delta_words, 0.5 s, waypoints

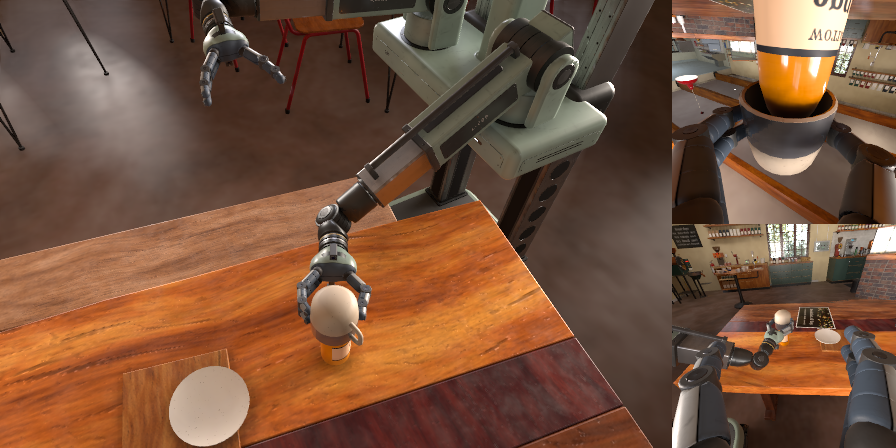R -175 560 791, 39 22 -89, -92 1 -40, 126, tips 0 -75 146, 12 74 147, -12 74 147. L 2 762 412, 0 -18 -98, 100 0 0, 76, tips 0 50 146, 12 -44 146, -12 -43 146. Camera 1678, 1 78 63, 100 -1 0

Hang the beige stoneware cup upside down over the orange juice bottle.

R right 0 L down 21 tipaway 0 close 15t500473497i500521497m500521497
